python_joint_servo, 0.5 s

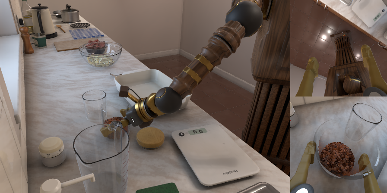R joints 94 -1 -39 62 -27 -39 -65, 530 -572 45, -8 -82 -57, -100 9 0, 100. L joints 156 -9 38 70 -9 -85 39, 430 -16 421, 0 1 -100, 0 -100 -1, 100. Torso joints 496. Camera 1068 -279 469, -82 -30 -48, -34 94 0
right.servo_j([1.647, -0.024, -0.675, 1.085, -0.465, -0.674, -1.143])
right.gripper.move(0.100)
left.servo_j([2.724, -0.161, 0.667, 1.230, -0.151, -1.476, 0.685])
left.gripper.move(0.100)
torso.move(0.496)

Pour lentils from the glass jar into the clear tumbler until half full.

right.servo_j([1.648, -0.026, -0.675, 1.089, -0.466, -0.671, -1.143])
right.gripper.move(0.079)
